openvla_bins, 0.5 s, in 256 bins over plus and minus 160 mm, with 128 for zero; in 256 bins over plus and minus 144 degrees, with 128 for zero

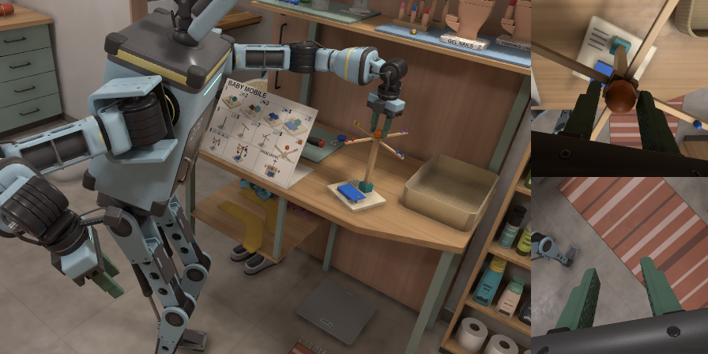R -273 186 824, 35 68 64, 40 51 -76, 42. L 378 -153 1527, -9 85 53, 64 45 -62, 37. Base. Camera 900, 8 -85 -53

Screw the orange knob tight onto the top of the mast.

128 128 128 128 128 128 98 128 128 128 133 83 100 85 128 128 128
